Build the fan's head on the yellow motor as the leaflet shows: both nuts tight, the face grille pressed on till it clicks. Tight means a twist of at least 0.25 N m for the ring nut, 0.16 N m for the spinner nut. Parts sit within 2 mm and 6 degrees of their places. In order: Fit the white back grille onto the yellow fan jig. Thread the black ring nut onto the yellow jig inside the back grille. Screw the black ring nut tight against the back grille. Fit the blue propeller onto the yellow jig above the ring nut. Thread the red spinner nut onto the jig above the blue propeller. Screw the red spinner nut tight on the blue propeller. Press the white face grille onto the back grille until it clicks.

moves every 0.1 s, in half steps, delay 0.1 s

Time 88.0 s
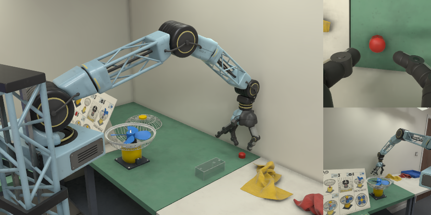C521 R592687614500600500431500572050t500462676i530624657m500535678r470625657e514554558

R499546498
R500530500
R500514500
hold
hold
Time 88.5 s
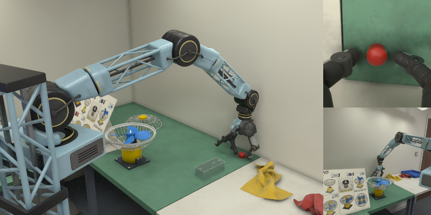C521 R592698614500600500431500572050t500462676i530624657m500535678r470625657e516562559

hold
R500498500t500503500m500497500
R500496500500498500500t500504500m500496500
Rt500504500m500496500
Rt500504500m500496500
Rt500504500m500496500
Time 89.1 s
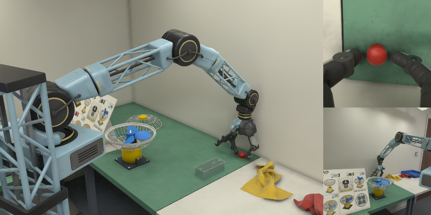C521 R592697614500600500430500571042t500465676i530624657m500531678r470625657e516561559

Rt500504500m500496500
R500500500500498500500t500504500m500496500
Rt500504500m500496500
Rt500504500m500496500
Rt500504500m500496500
Rt500502500i500499501m500496499
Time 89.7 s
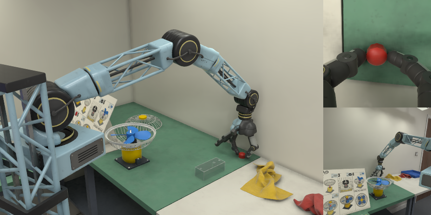C521 R592697614500600500429500571030t500472676i530624657m500525678r470625657e516561559

Rt500507498i500494505m500488496r500496503
R498496501t500512495i500493506m500480492r500492507
R497474500t500513495i500492506m500480492r500493506
R492446499500496500500t500514495i500492506m500479492r500492506
R465420498500482500500i500492506r500492506
R436410497500470500500i500492505r500492506
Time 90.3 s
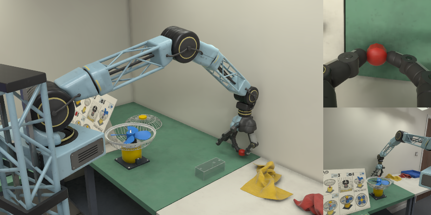C521 R591692614500600500429500570027t500473675i530615664m500523677r470616664e515556558

R412412496500460500500i500492505r500492505
R395426494498454501500i500492505r500495503
R387438496498450501500i500492505
R383444494498448501500i500492504r500496502
R380450494500444503500
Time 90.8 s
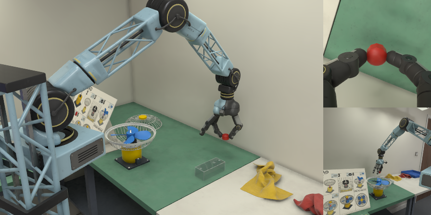C521 R568671613501600500408501539027t500473675i530603673m500523677r470606671e503527552

R377456494498442504500i500495502r500495503
R375462495497440503500i500496502r500495502e450434479
R374464496498438501500e448438480
R373468495500438503500e453444476
R374470493500438503500r500496502
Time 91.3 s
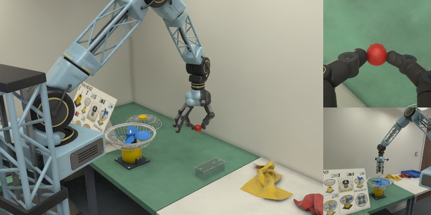C521 R535659611501600500401501485027t500473675i530595676m500523677r470599675e489507545

R374474493500440503500
R373476495500440503500
R371480493498442501500
R371484493498444501500
R371488496500448503500
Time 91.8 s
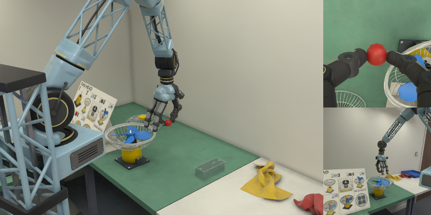C521 R501652609501600500425501434027t500473675i530594677m500523677r470595676e476494539

R373490495500452503500
R383498494500460503500
R397506496498468501500
R423516497498476501500
R450520499500484503500
